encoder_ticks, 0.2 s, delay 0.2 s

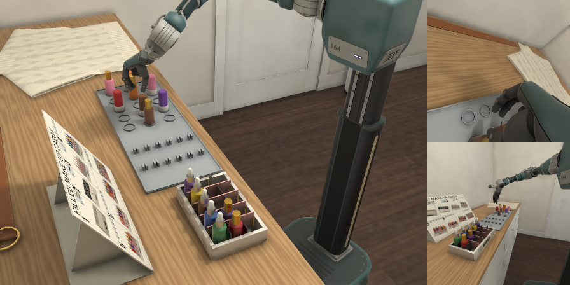R joints 94 77 -111 100 48 -74 98, 503 -483 173, -1 -1 -100, 46 -89 0, 26, tips 15 27 124, 24 67 125, 6 68 125, -10 40 66, -21 39 60. Torso joints 818. Base. Camera 1141 661 913, -52 -61 -60, -77 64 2
3115,2929,780,3191,2598,1205,3158,26,15,27,124,24,67,125,6,68,125,-10,40,66,-21,39,60,818,0,0,2048

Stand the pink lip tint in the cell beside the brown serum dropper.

3091,2991,810,3039,2641,1332,2979,26,15,27,124,24,66,125,6,68,125,-10,40,66,-21,39,60,818,0,0,2048
